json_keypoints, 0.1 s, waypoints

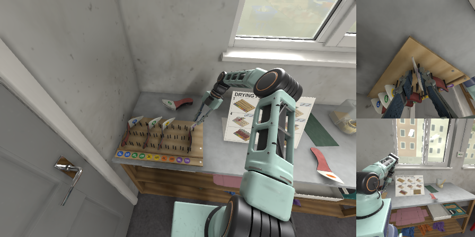R 584 80 89, -28 41 -87, -65 -75 -15, 21. Base. Head 6 49. Camera -2 143 763, 66 7 -75, 10 -99 0
{"arm": {"points": [616.9, 30.6, 193.2, 596.9, 95.4, 92.1, 570.3, 64.8, 86.1]}, "base": [0.0, 0.0, 0.000], "head": [0.101, 0.852]}

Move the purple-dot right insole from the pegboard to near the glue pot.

{"arm": {"points": [615.5, 30.9, 184.4, 597.1, 95.9, 83.0, 569.9, 64.5, 76.5]}, "head": [0.098, 0.850]}
